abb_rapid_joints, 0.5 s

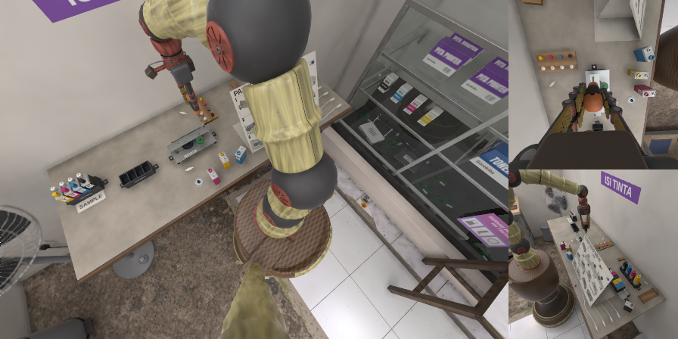R joints 8 0 24 93 -1 62 96, 540 -83 1094, 0 0 -100, -97 23 0, 31. Torso joints 183. Base. Camera 8 130 1653, 27 -28 -92, -73 -69 -1
MoveAbsJ [7.5,0.1,24.3,93.0,-0.9,62.4,96.0], vmax, fine, tool0;
g_MoveTo 30.9;
Set_torso [182.9];
Set_base [0.0,0.0,0.0];

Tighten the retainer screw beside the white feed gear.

MoveAbsJ [7.1,0.0,23.4,92.2,-1.2,64.5,92.9], vmax, fine, tool0;
g_MoveTo 22.1;
Set_base [-0.1,0.1,0.0];
